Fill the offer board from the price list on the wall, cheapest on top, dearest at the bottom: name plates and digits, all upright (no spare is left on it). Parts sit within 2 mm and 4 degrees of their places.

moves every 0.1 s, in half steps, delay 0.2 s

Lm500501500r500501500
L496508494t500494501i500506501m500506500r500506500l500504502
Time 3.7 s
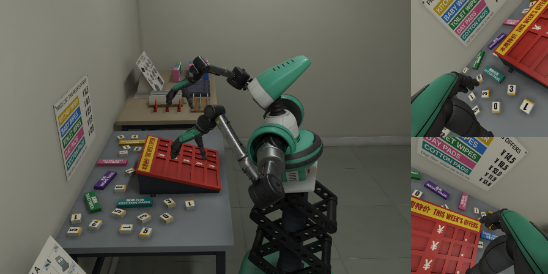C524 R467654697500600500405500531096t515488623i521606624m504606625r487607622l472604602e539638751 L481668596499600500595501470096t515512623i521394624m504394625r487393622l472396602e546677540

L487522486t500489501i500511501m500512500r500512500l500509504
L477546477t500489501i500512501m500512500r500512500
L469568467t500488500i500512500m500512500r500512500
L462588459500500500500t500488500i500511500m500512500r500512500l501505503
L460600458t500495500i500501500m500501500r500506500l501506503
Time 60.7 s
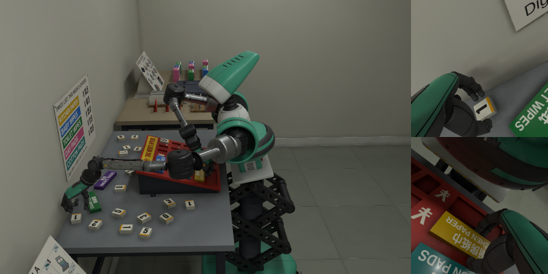C524 R488722659473596504596527500045t515517624i523576626m506576625r490543556l478542551e458652731 L365724595500600500599500516041t515481625i524425626m506425625r490460566l479461559e472671582

Rm500502500
Rr500499502l500499501 L500500498t500502500i500498500m500498500
R502496500 L494510488500498500500t500503500m500497500
R502490500l500500502 L489522478
R504486500r500498503l501499504 L491528480500498500500
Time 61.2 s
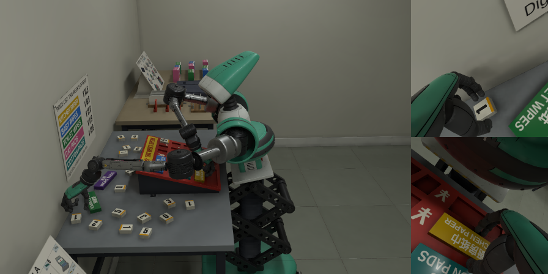C524 R488722659473596504596527500050t515514624i523579626m506579625r490542557l478541552e458652731 L364725594500600500599500516044t515483625i524423626m506423625r490460566l479461559e471671582

R504484500r500497503 L496526488t500496500i500504500m500503500
R504482502r500497504l500500503e504488500 L500520498t500494500i500506500m500508500
R502480502500502500500t500501500r500500506l500499504e504482506 L500512500t500494500i500506500m500505500
R492472508498506500500t501505500i500498500m500498500r500501504 Lt500495500i500506500m500505500
R477464519496512500500t500502500m500499500r500501503 L500502500t500495500m500504500
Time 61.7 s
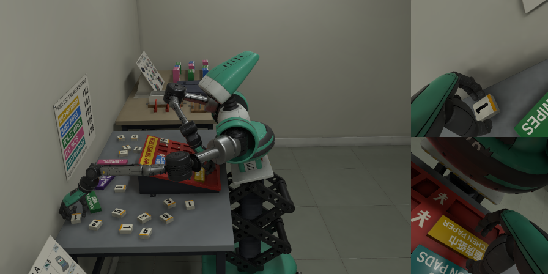C524 R489718659473596504596527500051t515514624i523579626m506579625r490539562l478540556e458649732 L363731591500600500599500517037t515480625i524427626m506427625r490460566l479461559e470674584

R447460534494520498500t500504500i500497500m500498500r500501501 Lt500494499i499504499m500503499r500500499
R422464549494528496500t500499500i500499500m500499500e502498590 Lt501487497i499506498m500505498r500500497l500500498
R406468560492534496500e508502600 Lt502483495i499508497m500507497
R397470566490538498500i500501500e516502601 Lt501485496i499507498m500506498r500500497l501500497
R395472568490540498500m500501500 L502492500t501483496i499510498m500509498r500500497
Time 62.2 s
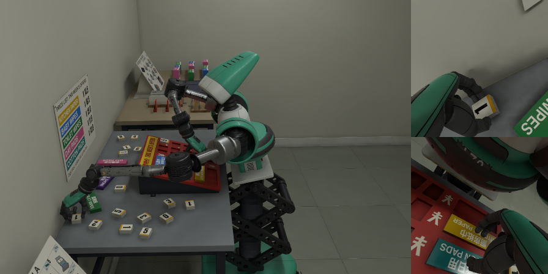C524 R477709667475597503595525481045t515517624i523577626m506577625r490540566l478539559e459648751 L363731591500600500599500517032t515477624i524430625m506430625r490460564l479461558e470675584

R395470568490540498500 L502480500t501482496l501499497
R395474568492542498500e523512573 L504468504500502500500i499511498r500500497
R395474570492542498500e527506563 L508456512500506502500i499510498r500500497l500500498
R397476572492542498500e524508553 L525450531500514502500t502483496i499509498l500500498
R397478574492544496500e524514549 L542446550500524502500t502484496i499508498m499507497r500499497l500500498
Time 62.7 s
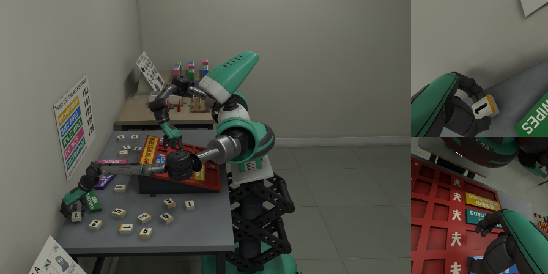C524 R449702686479598503581519445047t515516624i523578626m506578625r490540566l478539559e465651774 L363727592500600500599500516031t515477624i524431625m507430625r490460560l479460554e472672582

R399484576492546496500e522514541 L557446570500534504500t502485497m499507498l500499498
R399488580492546498500e517510531 L567446583500540506500t501486497i499507498m499506498
R401492582492548498500e517512529 L576452591498544506500r499499499l500499499
R405496584492550496500e517510525 L578452593498546504500t501487497i499507499l500499499
R407502588492552496500e513514522 L576452595498546504500t501486497r499498499
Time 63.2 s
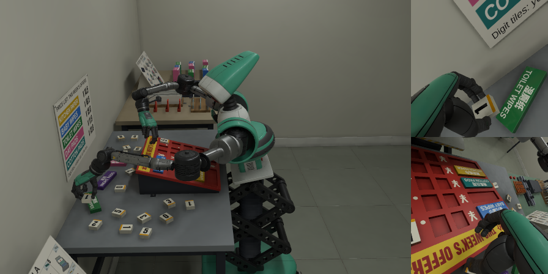C524 R422697706483599502553511416047t515516624i523578626m506578625r490540566l478539559e471655784 L376713609495600499599505489031t515477624i524431625m506431625r490459557l479460552e482668572

R410506592492554498500e513510520 L576450595498546506500
R416518595492558496500e513514520 L578456595498546504500
R422522597492560496500e513514520 L576454595498546504500
R428530601494560496500e515516519 L578462595496546504500t501487497m500505498l500499500
R434534603494562496500e515518519 L580470597496548504500t501488497i499506498
